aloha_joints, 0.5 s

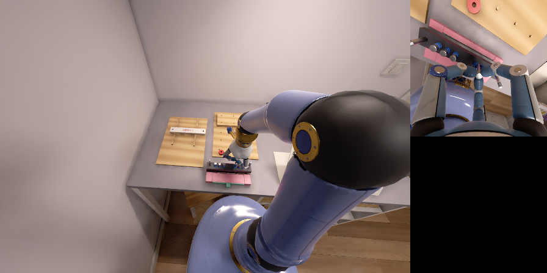R joints -29 5 -22 136 3 37 95, 366 45 101, 4 0 -100, 1 -100 0, 8, tips 0 -12 131, 11 6 132, -10 6 132. Torso joints 596. Base. Head 5 52. Camera 15 157 704, 62 5 -78, 8 -100 0
[-0.514, 0.090, -0.378, 2.367, 0.049, 0.650, 1.665, 0.06, 0.000, -0.012, 0.131, 0.011, 0.006, 0.132, -0.010, 0.006, 0.132, 0.596, 0.000, 0.000, 0.000, 0.079, 0.902]

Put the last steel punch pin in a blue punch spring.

[-0.525, 0.066, -0.373, 2.390, 0.034, 0.658, 1.693, 0.00, 0.000, -0.008, 0.129, 0.005, 0.002, 0.128, -0.005, 0.004, 0.129, 0.596, 0.000, 0.000, 0.000, 0.079, 0.900]
